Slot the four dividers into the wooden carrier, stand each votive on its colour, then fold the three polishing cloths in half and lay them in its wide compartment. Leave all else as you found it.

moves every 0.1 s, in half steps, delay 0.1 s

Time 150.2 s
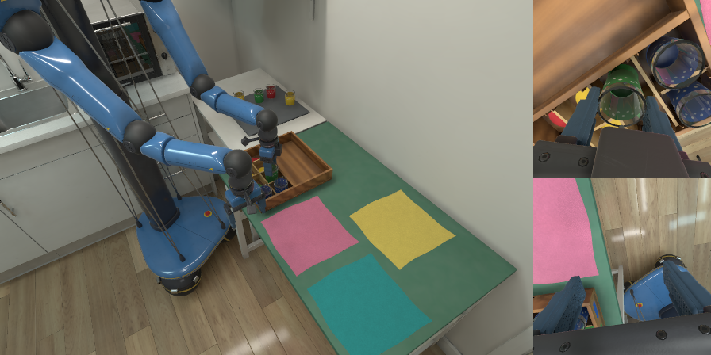C546 R470690393500600500414500449094e396629424 L488707465501600500474501404054e426641515

L500512500
L500510500
L498510499
hold
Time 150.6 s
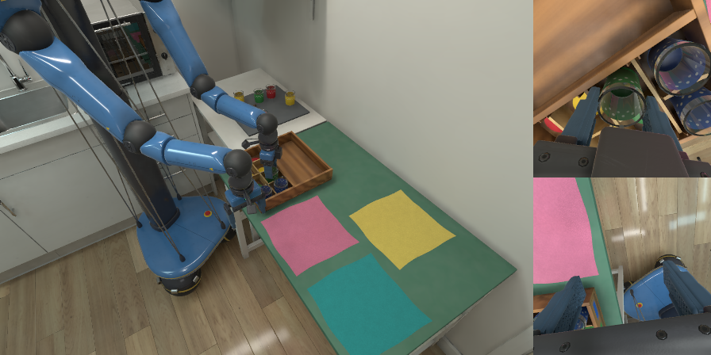C546 R470690393500600500414500449094e396629424 L488711465501600500474500404054e426641514

hold
L499500502
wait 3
L500500500499500502514
hold
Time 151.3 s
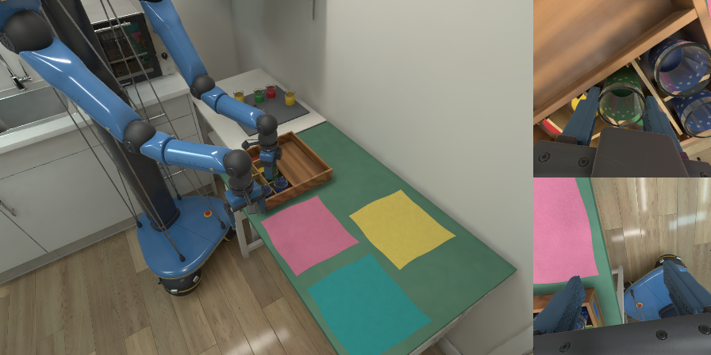C546 R470690393500600500414500449094e396629424 L488712465501600500474500404054e426641514

hold
hold
L500500500
hold
